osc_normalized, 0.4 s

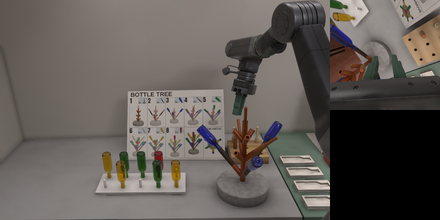R 572 -315 236, 2 37 -93, 15 -92 -36, 27. Base. Camera -10 685 712, 64 -67 -37, -73 -68 -5

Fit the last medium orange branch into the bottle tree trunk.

[0.197, -0.283, -0.267, -0.412, 0.005, 0.136, 0.50, 0.000, 0.000, 0.000]
